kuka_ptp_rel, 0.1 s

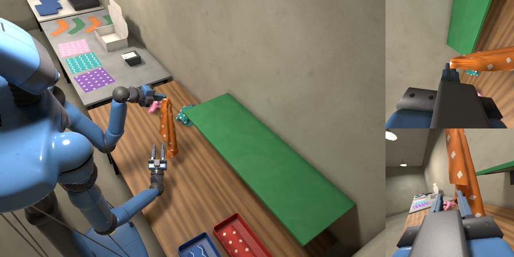R joints -20 -5 80 133 -53 -130, 472 68 226, 47 80 38, 86 -51 0, 36. L joints -16 20 144 -15 -100 -85, 552 136 492, 90 0 -43, -43 0 -90, 2. Torso joints 757. Base. Camera 118 -825 1348, 38 59 -72, 85 -52 2

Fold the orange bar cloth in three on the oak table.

R: PTP_REL {A1 -0.59, A2 0.94, A3 -1.44, A4 1.25, A5 -0.65, A6 -1.16}
L: PTP_REL {A1 -0.18, A2 0.06, A3 -0.31, A4 -1.29, A5 0.17, A6 0.42}
L: GRIP(0.0)
